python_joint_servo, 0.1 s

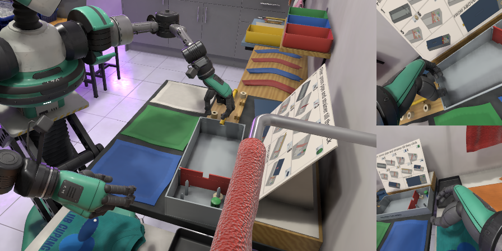R joints 138 46 -147 101 -164 -16 -27, 567 -97 181, -11 78 -62, 99 14 0, 50, tips 15 14 125, 24 79 126, 6 79 125, -10 40 66, -21 39 60. L joints 96 83 -86 119 60 -76 67, 493 368 129, -4 -3 -100, -89 -46 5, 33, tips 15 -23 124, 24 -71 125, 6 -71 125, -10 -40 66, -21 -39 60. Torso joints 226. Base. Camera 969 -353 664, -53 63 -57, 75 66 4
right.servo_j([2.403, 0.805, -2.571, 1.770, -2.856, -0.287, -0.474])
right.gripper.move(0.050)
right.move_thumb(0.015, 0.014, 0.125)
right.move_index(0.024, 0.079, 0.126)
right.move_middle(0.006, 0.079, 0.125)
right.move_ring(-0.010, 0.040, 0.066)
right.move_little(-0.021, 0.039, 0.060)
left.servo_j([1.677, 1.445, -1.508, 2.069, 1.041, -1.326, 1.162])
left.gripper.move(0.033)
left.move_thumb(0.015, -0.023, 0.124)
left.move_index(0.024, -0.071, 0.125)
left.move_middle(0.006, -0.071, 0.125)
left.move_ring(-0.010, -0.040, 0.066)
left.move_little(-0.021, -0.039, 0.060)
torso.move(0.226)
base.move(0.000, 0.000, 0.000)

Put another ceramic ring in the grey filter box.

right.move_thumb(0.015, 0.013, 0.124)
right.move_index(0.023, 0.079, 0.126)
right.move_middle(0.007, 0.079, 0.125)
left.servo_j([1.667, 1.592, -1.487, 2.089, 1.125, -1.305, 1.036])
left.gripper.move(0.034)
left.move_thumb(0.015, -0.022, 0.124)
